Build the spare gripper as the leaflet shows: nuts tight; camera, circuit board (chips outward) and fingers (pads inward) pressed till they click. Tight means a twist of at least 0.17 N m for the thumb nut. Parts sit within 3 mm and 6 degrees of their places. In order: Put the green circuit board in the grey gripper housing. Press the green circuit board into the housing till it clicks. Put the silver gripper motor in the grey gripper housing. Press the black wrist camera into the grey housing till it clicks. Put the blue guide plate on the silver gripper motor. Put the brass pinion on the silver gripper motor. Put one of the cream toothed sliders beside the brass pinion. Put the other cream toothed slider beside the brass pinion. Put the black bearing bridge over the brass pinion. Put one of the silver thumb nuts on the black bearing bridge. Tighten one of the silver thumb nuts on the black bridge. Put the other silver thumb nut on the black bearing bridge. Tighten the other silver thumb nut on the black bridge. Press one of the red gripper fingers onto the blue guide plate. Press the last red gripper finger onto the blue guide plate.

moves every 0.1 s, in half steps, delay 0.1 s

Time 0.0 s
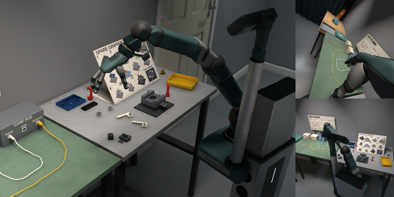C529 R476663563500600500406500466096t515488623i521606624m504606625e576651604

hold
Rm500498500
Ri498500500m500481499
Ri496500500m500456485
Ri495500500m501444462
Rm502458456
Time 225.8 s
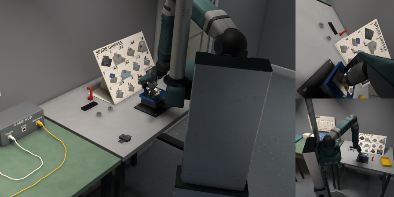C529 R517727677521595521420505559000t515538625i516561625m507544566e540588637

R500512500
R500510500
hold
R500504500500500500500t501507498i500494498
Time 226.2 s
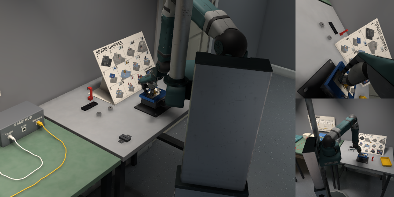C529 R516728677521595521420505559000t515538625i516561625m507544566e539589637

Ri501493498
Rt502508498i501492498m500500498
Rt502509497
Rt502511497i502490497m500500497
R500502500
R500500500t501508498i501493498
Rt500503499i500498499m500500501
R500500500t500499500i499501500
Rt500497500i500503500
Rt500495500i500505500
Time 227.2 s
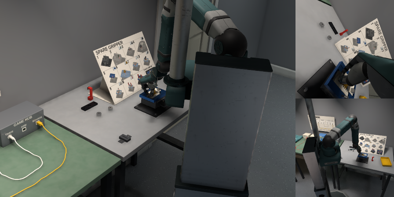C529 R516728677521595521420505559001t515537625i515562625m507545564e539589637

Rt500489499i499508500m500500502
Rt500491499i499504500m500497505
Rt501495500i499500500m499499507
Ri500498500m499500505
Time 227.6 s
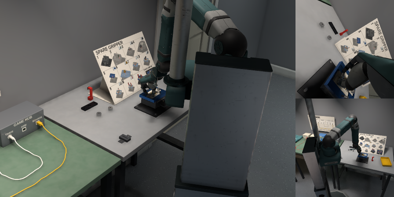C529 R516728677521595521420505559013t514527624i515568625m507543568e539589637

Rm499501504
R500496500t500501500
R500484500m500500502
R500472500m500500502
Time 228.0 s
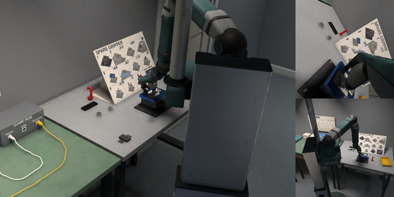C529 R516728677521595521420505559012t515527625i515567625m506543572e539589637

R502466498
R502468498
R500478500
hold
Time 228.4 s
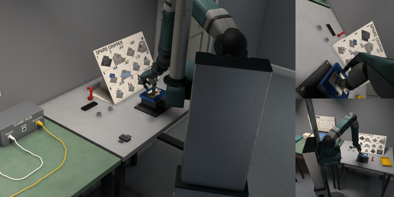C529 R516721677521595521420505559012t515528625i515566625m506543574e541583635

hold
hold
R488482500500500502500t500499500i500501500
R468466499497500504500t500496500i500504500
R437470500495498505500
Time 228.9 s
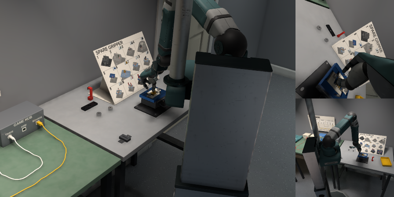C529 R516719677521595521420505559012t515528625i515567625m506543574e541581634

R411488500495496507500t500495500i500504500
R397498500495496509500t500495500i500504500
R393500498493498509500t500495500i500504500
R393502496493500509500t500495500i500505500
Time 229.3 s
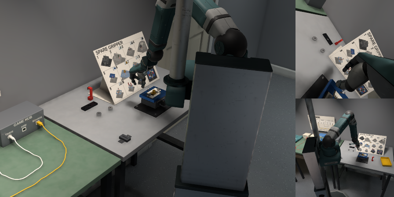C529 R499716677516597518418503558020t515522625i515571626m506543574e535580630

R393506496493500509500t500496500i500504500
R395520498493500509500
R397532498493502509500
R401542497493502509500
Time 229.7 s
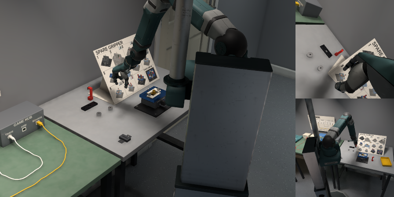C529 R477718677510599512418501557027t515517625i515576626m506543574e526587626

R403546497493502509500
R405548498493504509500
R407548498493504509500
R415548497493504507500
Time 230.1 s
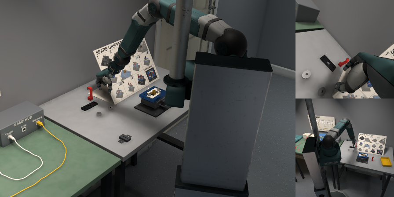C529 R457727677505600506419501559028t515517625i515577626m506543574e518603624

R427546499495504507500
R452546499497504506500
R476544498499502504500
R492530499
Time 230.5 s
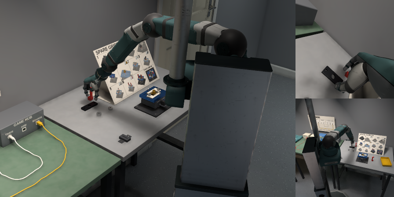C529 R442737676502600501421501561028t515517625i515577626m506543574e515622621

hold
hold
hold
hold
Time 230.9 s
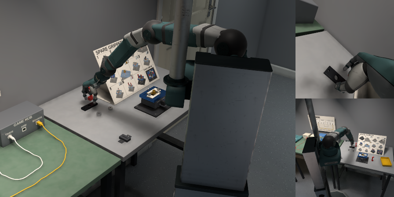C529 R441740676501600501421500561028t515517625i515577626m506543574e515627621

R498518500498502500500
R496536497498504502500
R499540496
R498528498
